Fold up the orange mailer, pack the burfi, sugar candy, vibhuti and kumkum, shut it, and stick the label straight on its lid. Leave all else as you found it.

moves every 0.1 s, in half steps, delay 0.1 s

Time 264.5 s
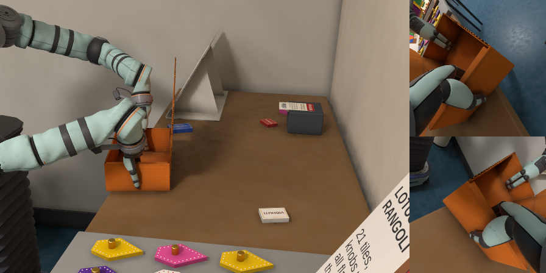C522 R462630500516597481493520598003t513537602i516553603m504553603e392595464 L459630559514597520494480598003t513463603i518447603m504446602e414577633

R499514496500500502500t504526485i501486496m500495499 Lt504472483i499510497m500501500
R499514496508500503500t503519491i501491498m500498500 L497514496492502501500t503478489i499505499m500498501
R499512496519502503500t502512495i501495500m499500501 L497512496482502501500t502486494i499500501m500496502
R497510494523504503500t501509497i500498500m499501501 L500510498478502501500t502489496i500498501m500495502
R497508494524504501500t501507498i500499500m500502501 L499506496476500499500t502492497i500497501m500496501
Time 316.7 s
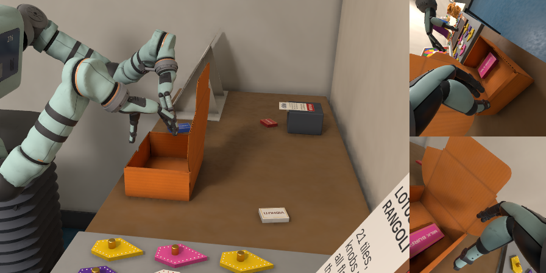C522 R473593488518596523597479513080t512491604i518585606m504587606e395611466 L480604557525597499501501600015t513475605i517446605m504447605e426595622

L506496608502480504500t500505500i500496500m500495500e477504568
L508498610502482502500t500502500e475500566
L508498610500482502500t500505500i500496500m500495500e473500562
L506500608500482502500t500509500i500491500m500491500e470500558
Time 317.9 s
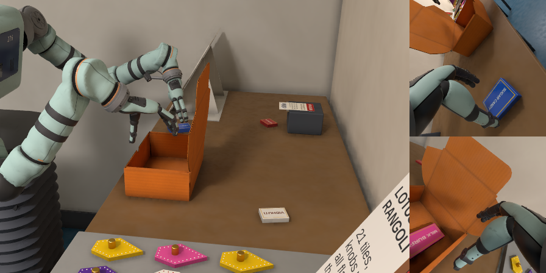C522 R473593488518596523597479513080t512491604i518585606m504587606e395610466 L483622603521598506473500596070t512502605i518419606m504419606e407606647

L496522500500496500500
L496548504
L498544504
L498528500
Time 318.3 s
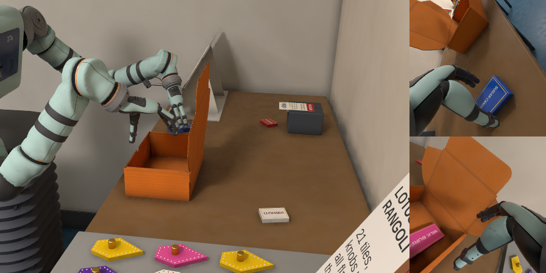C522 R473593488518596523597479513080t512491604i518585606m504587606e395610466 L483629604521598506472500596070t512502605i517419606m504419606e405608646

L498512498
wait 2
Lt500498500i500501500m500502500
Lt500493500i500507500m500508500
Lt500489500i500510500m500511500
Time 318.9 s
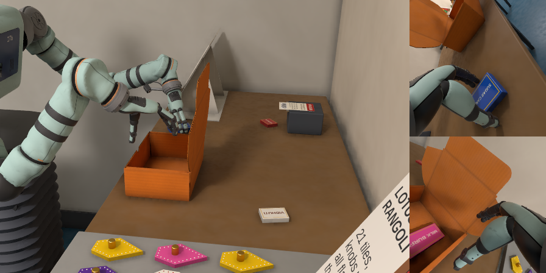C522 R473593488518596523597479513080t512491604i518585606m504587606e395610466 L483632604521598506472500596070t512502605i517420606m504419606e403609645

Lt500490500i500510500m500511500
Lt500497500i500503500m500505500
Lt500498500i500503500m500503500
Lt500501500i500500499
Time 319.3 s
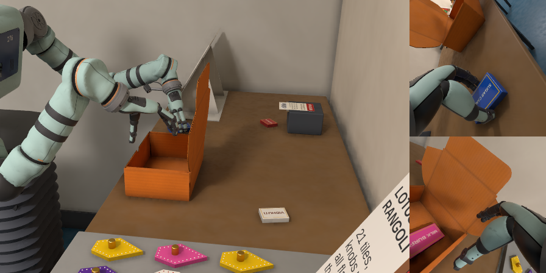C522 R473593488518596523597479513080t512491604i518585606m504587606e395610466 L483632604521598506472500596049t513492605i517430606m504431606e403609645

Lt501485499i500510499m500506499
Lt502469493i500519496m500511497
Lt503460487i500525494m500514496
Lt502467491i499521496m500512497
Lt502472493i499519496
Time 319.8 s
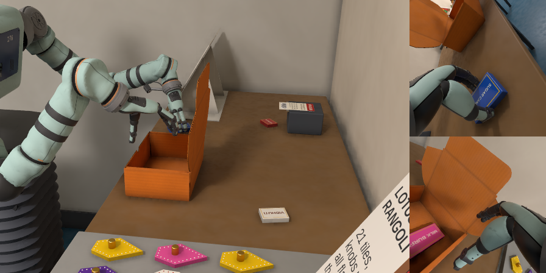C522 R473593488518596523597479513080t512491604i518585606m504587606e395610466 L483632604521598506472500596043t513489605i518433605m504432605e403609645

Lt501481496i499514498m500510498
Lt501486498i500510499m500508499
Lt501490499i500507500m500506499
L498494500t500493500i500504500m500504500
L498476500t500494500i500503500
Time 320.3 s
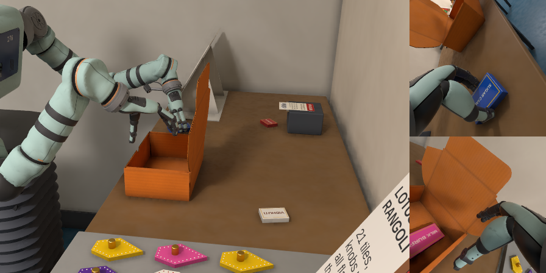C522 R473593488518596523597479513080t512491604i518585606m504587606e395610466 L483632604521598506472500596045t513491605i517433605m503433606e403609645

L498452500t500495500i500502500m500503500
L498426500t500495500e523474512
L498406498t500491499i500504499m500504499e531464514
L497398486500502500500t500486498i500507499m500505498e539454513
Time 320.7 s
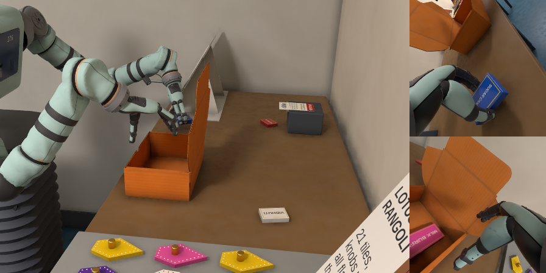C522 R473593488518596523597479513080t512491604i518585606m504587606e395611466 L483623604521598506472500596046t513492605i517433606m503433606e406606647

L496406470500506500500t500483498i500509499m500506498e544452505
L494430442500512500500t500486499i500508500e545464483
L492458416500516500500t500489499i500506499m500505499e543478463
L491480402500518500500t500491499i500505499e538490449
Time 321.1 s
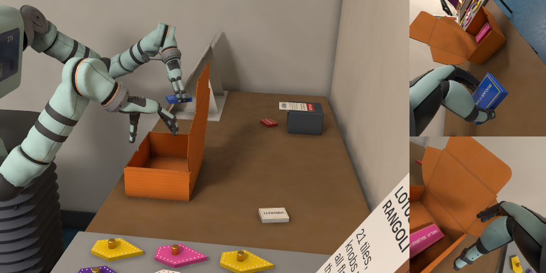C522 R473593488518596523597479513080t512491604i518585606m504587606e395611466 L482604597522597505476500597045t512491604i517433605m503433605e415597648

L491494400500518500500t500492500i500504500m500504500e532500439
L491498400498518500500t500493500i500503500
L488500399498518500500
L488502399500518498500
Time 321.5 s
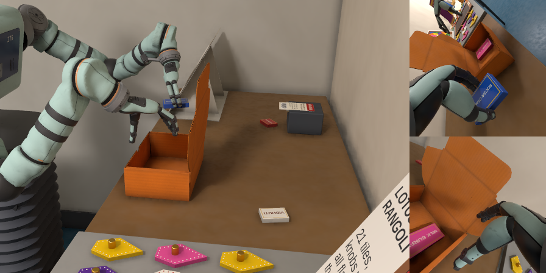C522 R473593488518596523597479513080t512491604i518585606m504587606e395610466 L481602575522598503490500599046t512492605i517433605m503433606e422595636

L491500400498518498500t500488499i500506499m501505499e521498426
L491500400498518500500t500486498i500507499e518496420
L490502398500518500500
L491500400500516498500t501488499
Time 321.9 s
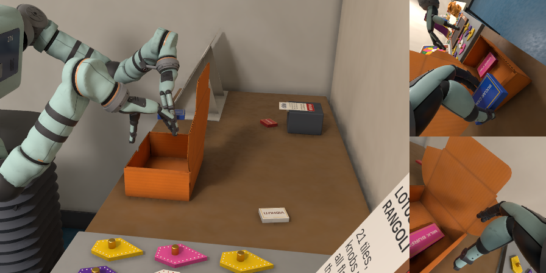C522 R473593488518596523597479513080t512491604i518585606m504587606e396611466 L479603552522598499503500600045t512491605i518433605m504433606e427594620

L489500409498516498500t501491500i500505500
L492500444498510498500t501493500i500503500m500504499
Lt500494500i500502500
L498496502
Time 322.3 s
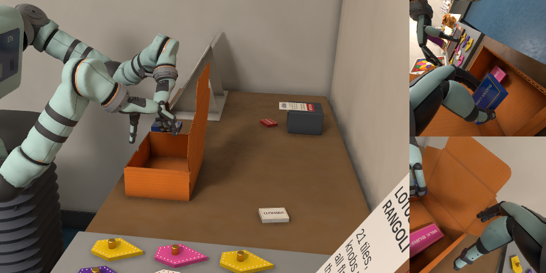C522 R473593488518596523597479512080t512491604i518585606m504587606e396611466 L478604533522598497514499599046t513492605i518433605m504433606e430590606

Lt500489499i500505499
Lt500485498i499508499m500505499
Lm500506499
L498498502t501487499
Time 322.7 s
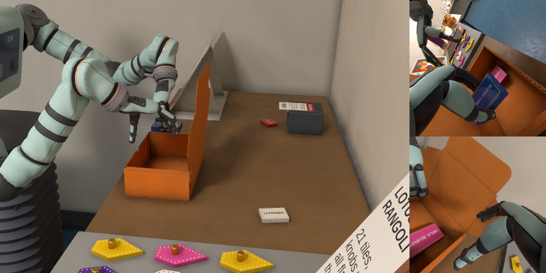C522 R473593488518596523597479513080t512491604i518585606m504587606e396611466 L478604534522597497514500599045t513491605i518433605m504433606e429591606

L498498504t501490499i500505500m500505499
Lt500492500i500504500m500504499
Lt500494500i500503500
hold
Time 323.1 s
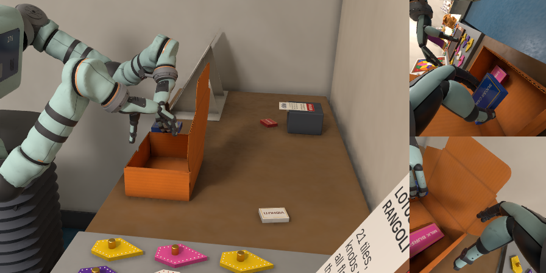C522 R473593488518596523597479513080t512491604i518585606m504587606e396611466 L478604534522597497514500599046t513491605i517433605m504433606e429591607

hold
R498482502500500504500 L510538493500502500500t500488499i500506499m500505499
R498468502500500506500 L519582489t500484498i500508499m500506499e491512493
R500462500502500506500 L516600493e492512507
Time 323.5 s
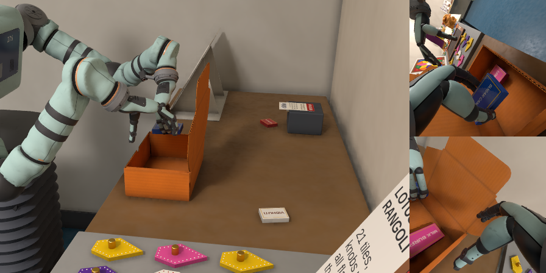C522 R473591488517596524597480513080t512491604i518585606m504587606e397609465 L479608533522597497515500599046t513492605i517433605m504433605e429592606

R500462500502498506500 L506596500t500487499i500507499e486520505
R498462502502498506500 L500566502498500500500t500490499i500505499m500505499
R496464502502500506500e523472492 L496532502t500492499i500504499m500504499
R496476500 L496518502t500494500i500503500
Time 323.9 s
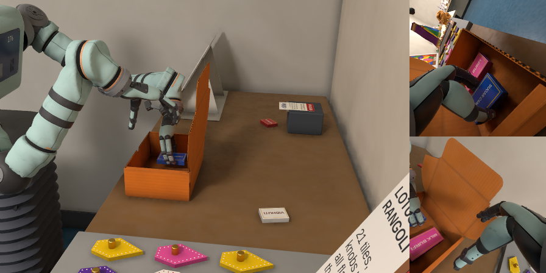C522 R473584488512596525598485513080t512491604i518585606m504587606e402603462 L481627532522598496515500599045t512491605i518433605m504433606e426595606

R498490502 L498514502500500498500m500503499e500498502
L498508502t500492499e504496504
R498496502 L498500502t500493500m500503500
Lt500498500i500501500m500501500
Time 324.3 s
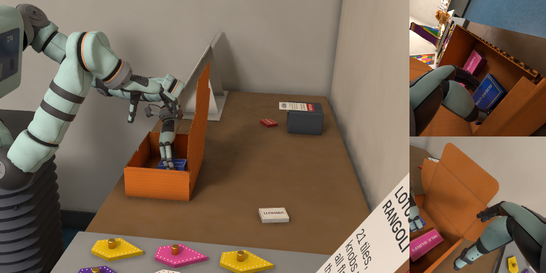C522 R473582488510596526598486513080t512491604i518585606m504587606e403601461 L481631532522597496515500599046t512492605i518433605m504433605e426596607

Lt500501500i500499500m500499500
Lt500502500
Lt500502500i500498500m500498500
Lt500503500i500497500m500498500
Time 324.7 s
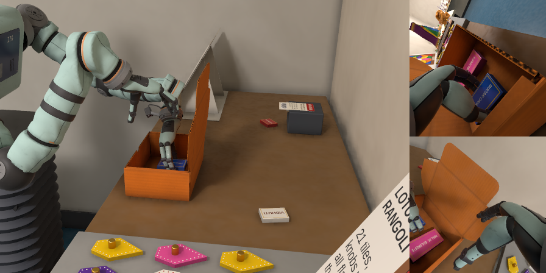C522 R473581488510596526598486513080t512491604i518585606m504587606e403601461 L481631532522597496515500599049t512494604i518432605m504432606e426596607

Lt500505500i500493500m500493500
Lt500505500i500492500m500491500
hold
hold
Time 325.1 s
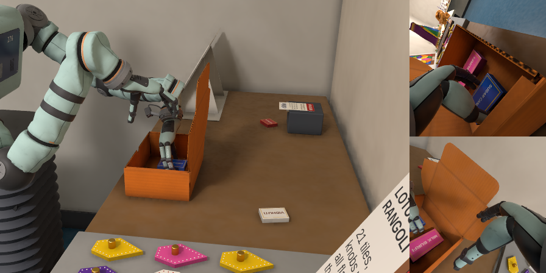C522 R473582488510596526598486513080t512491604i518585606m504587606e403601461 L481631532522597496515500599061t512498605i518424605m504424606e426596607

hold
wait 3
L498492502
L494470502
L492442503
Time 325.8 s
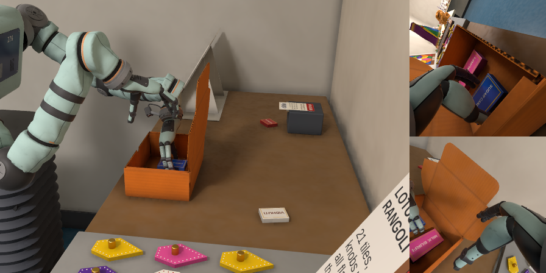C522 R473582488510596526598486513080t512491604i518585606m504587606e403601461 L481630532522597496515500599064t512500605i518423605m504422606e426596607

L490416503
L488400505
L489394513
L488400527498498500500
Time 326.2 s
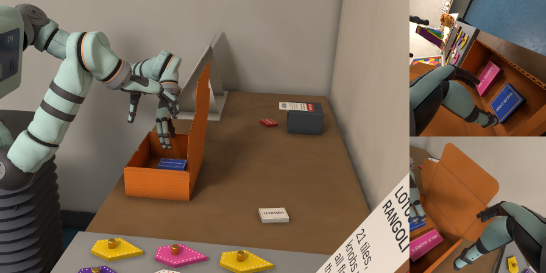C522 R473581488510596526598486513080t512491604i518585606m504587606e403601461 L479612532523597496515500599064t512500605i518423605m504422606e430590610

L486428551496486500500
L485458571494474498500
L486482579492468497500
L488496579492464497500e467532571
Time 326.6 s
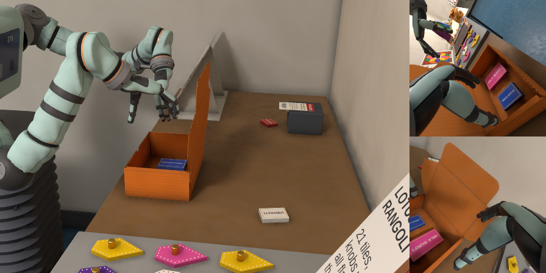C522 R473582488510596526598486513080t512491604i518585606m504587606e403601461 L476598544525597496502504600064t512500605i518423605m504422606e432586621

L488502577490464499500e461534565
L490504577490464497500e459530565
L490504577492464497500e456528561
L488504577492464497500t500499500e456524557
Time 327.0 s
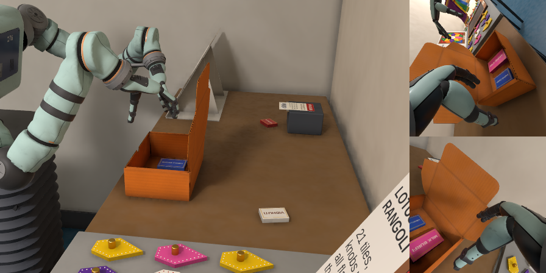C522 R473582488510596526598486513080t512491604i518585606m504587606e403601461 L474599561529596496475512596064t512500605i518423605m504422606e423593637

L488502577492464497500m500501500e452522554
L488502577492464497500i500501500m500500499e449522548
L488502575492464497500m500501500
L488504575492464497500
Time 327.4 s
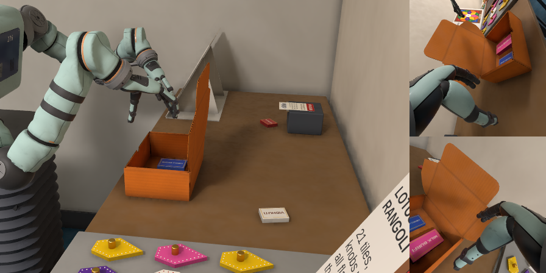C522 R473581488510596526598486513080t512491604i518585606m504587606e403601461 L472600578532595498450519584063t512499604i518423605m504422605e412599649

L490504575494464496500t500499500m500501500
L490504575494464496500
L487502573492464497500t501495500i500504500m500502500e446520524
L487502573492464495500t501500500i500501500m499500500
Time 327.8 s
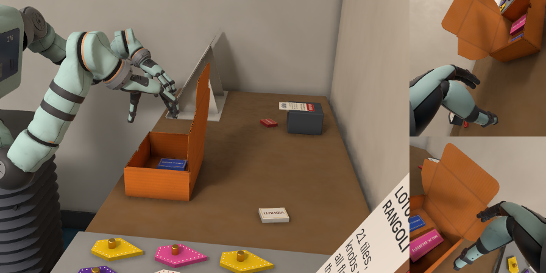C522 R473581488510596526598486513080t512491604i518585606m504587606e403601461 L470601595535594501430526566062t512498604i518424605m504423605e400602659

L490502575492462495500t500499500m500501500
L490502575492462497500i500499500
L487504573492464497500
L487504573494464496500i500501500
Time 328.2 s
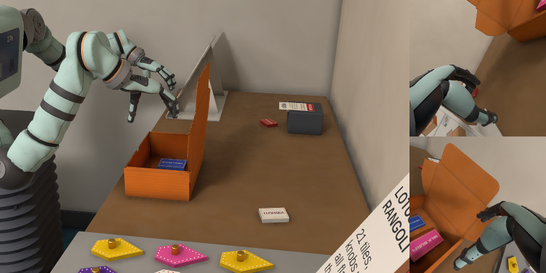C522 R473581488510596526598486513080t512491604i518585606m504587606e403601461 L468602612538593504415532542059t513497605i518425605m504424605e387605663

L490502575494462496500m500501500e456520497
L490502575492462495500t500499500
L489504573492464497500
L490504575492464497500
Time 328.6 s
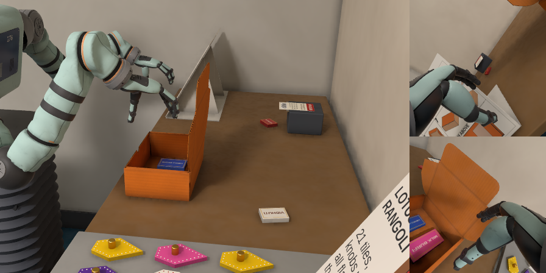C522 R473581488510596526598486513080t512491604i518585606m504587606e403601461 L466603628539592508408537515058t513496605i518426605m504425605e376609664

L490504575492462497500m500501500
L490504575494462496500m499500500
L490502575494462496500t500495500i500503500m500502500
L490502575492462495500t500499500i500501500
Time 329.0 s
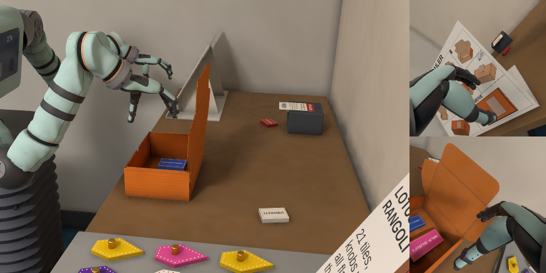C522 R473581488510596526598486513080t512491604i518585606m504587606e403601461 L464604645538592513409540487057t513496604i518426605m503425605e369612663

L489504573492464495500t500495500i500504500m500502500
L489504569494466496500t500501500i500499500
L493502543496478498500i500499500
hold
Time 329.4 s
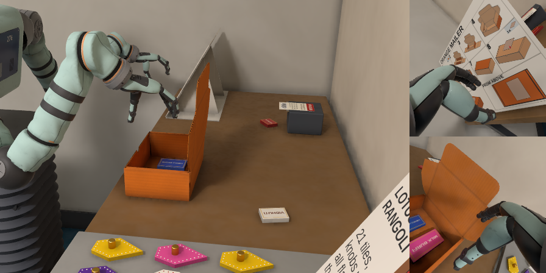C522 R473581489510596526598486513080t512491604i518585606m504587606e403601461 L462605660537591517417541462052t513493605i518428605m503427605e365614660

hold
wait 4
L498496498
hold
hold
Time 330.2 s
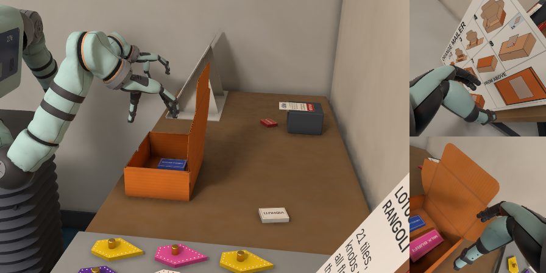C522 R473581488510596526598486513080t512491604i518585606m504587606e403601461 L462605661537591517417541461054t513494605i518427605m503427605e365615659

hold
Le511512483
Le519530454
L500496498e525540434
L500496498e531538426
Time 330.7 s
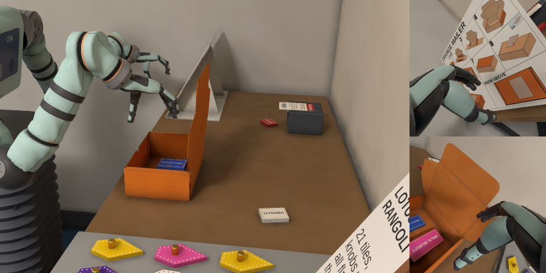C522 R473581489510596526598486513080t512491604i518585606m504587606e404601461 L462605661537591517417541461054t513494605i518427605m503427605e367618655

Le531530428
hold
hold
hold
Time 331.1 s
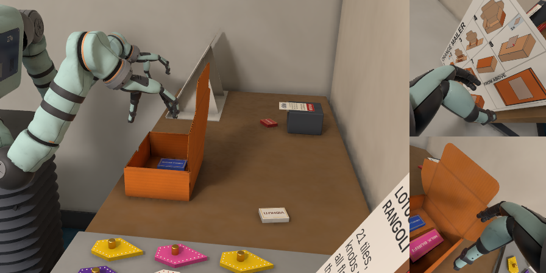C522 R473581488510596526598486513080t512491604i518585606m504587606e403601461 L462605661537591517417541461054t513494605i518427605m503427605e372624642

B500498499
B501490496
B502476491
B502462485
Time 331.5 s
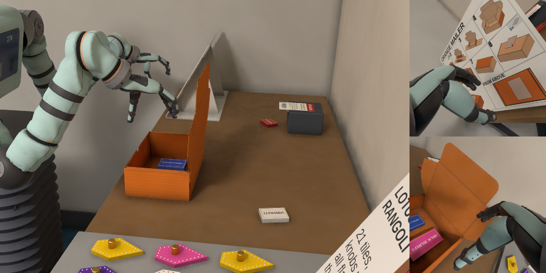C522 R473581487511596525598486512080t512491604i518585606m504587606e403601459 L462606659537591517417541461054t513494605i518427605m503427605e372624640

B503452481
B503447479
B503447479
B503454482
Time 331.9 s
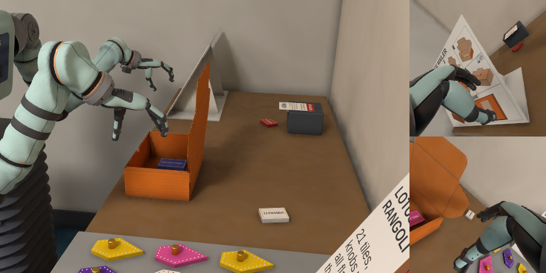C522 R469582458512596525599486507080t512491604i518585606m504587606e397601436 L467605631538591515415541466054t513494605i518427605m503427605e376624618

B502466486
B501481492
B504493497
B513498498
